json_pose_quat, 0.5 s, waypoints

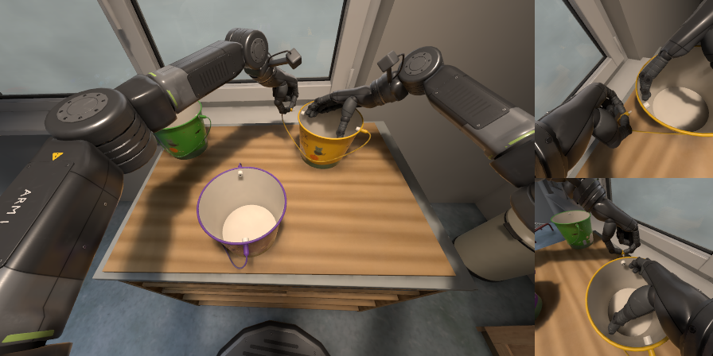R 681 -65 125, -36 46 -82, 79 62 0, 96, tips 11 -12 122, 20 122 113, 4 119 115, -12 122 111, -28 117 93. L 753 36 126, -8 -17 -98, -90 45 0, 0, tips 19 -37 106, 19 -54 108, 6 -45 62, -11 -43 56, -22 -42 51. Base. Head 9 34. Camera 230 13 461, 61 12 -78, 14 -99 -4
{"right": {"position": [0.681, -0.065, 0.125], "rotation": [0.274, -0.418, -0.856, -0.132], "gripper": 0.096, "thumb": [0.011, -0.012, 0.122], "index": [0.020, 0.122, 0.113], "middle": [0.004, 0.119, 0.115], "ring": [-0.012, 0.122, 0.111], "little": [-0.028, 0.117, 0.093]}, "left": {"position": [0.753, 0.036, 0.126], "rotation": [0.078, 0.524, -0.847, 0.050], "gripper": 0.000, "thumb": [0.019, -0.037, 0.106], "index": [0.019, -0.054, 0.108], "middle": [0.006, -0.045, 0.062], "ring": [-0.011, -0.043, 0.056], "little": [-0.022, -0.042, 0.051]}, "base": [0.000, 0.000, 0.000], "head": [0.149, 0.601]}

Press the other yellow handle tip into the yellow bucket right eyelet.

{"right": {"position": [0.682, -0.066, 0.123], "rotation": [0.271, -0.416, -0.857, -0.134], "thumb": [0.015, -0.027, 0.114], "index": [0.021, 0.122, 0.113], "middle": [0.004, 0.123, 0.114], "ring": [-0.012, 0.126, 0.109], "little": [-0.030, 0.122, 0.088]}, "left": {"thumb": [0.019, -0.047, 0.101], "index": [0.021, -0.044, 0.100], "ring": [-0.010, -0.043, 0.056], "little": [-0.021, -0.041, 0.051]}}
